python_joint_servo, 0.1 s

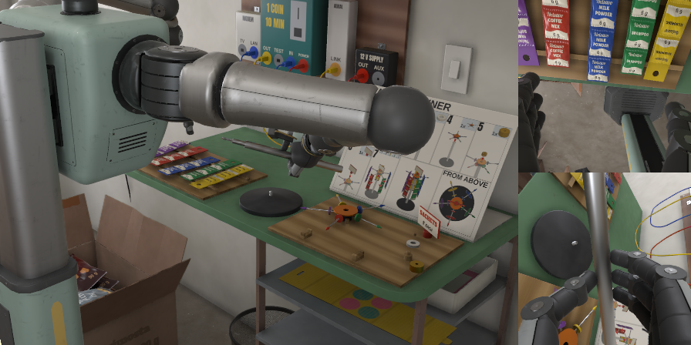R joints 85 71 -109 127 -12 -3 94, 507 -107 168, 43 75 -50, 53 23 81, 13, tips 0 -17 144, 23 14 146, 0 14 146, -23 14 146. L joints 122 52 -126 115 -74 14 -122, 477 303 164, 0 0 -100, 0 -100 0, 126, tips 0 76 145, 23 -74 147, 0 -74 147, -23 -74 147. Torso joints 741. Base. Camera -553 -1020 682, 67 65 -37, 70 -72 0
right.servo_j([1.491, 1.240, -1.900, 2.224, -0.215, -0.044, 1.645])
right.gripper.move(0.013)
right.move_thumb(0.000, -0.017, 0.144)
right.move_index(0.023, 0.014, 0.146)
right.move_middle(0.000, 0.014, 0.146)
right.move_ring(-0.023, 0.014, 0.146)
left.servo_j([2.137, 0.916, -2.202, 2.003, -1.284, 0.236, -2.127])
left.gripper.move(0.126)
left.move_thumb(0.000, 0.076, 0.145)
left.move_index(0.023, -0.074, 0.147)
left.move_middle(0.000, -0.074, 0.147)
left.move_ring(-0.023, -0.074, 0.147)
torso.move(0.741)
base.move(0.000, 0.000, 0.000)

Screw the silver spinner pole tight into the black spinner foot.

right.servo_j([1.402, 1.223, -1.883, 2.207, -0.068, -0.026, 1.838])
right.gripper.move(0.000)
right.move_thumb(0.000, -0.009, 0.142)
right.move_index(0.023, 0.010, 0.145)
right.move_middle(0.000, 0.009, 0.145)
right.move_ring(-0.023, 0.009, 0.145)
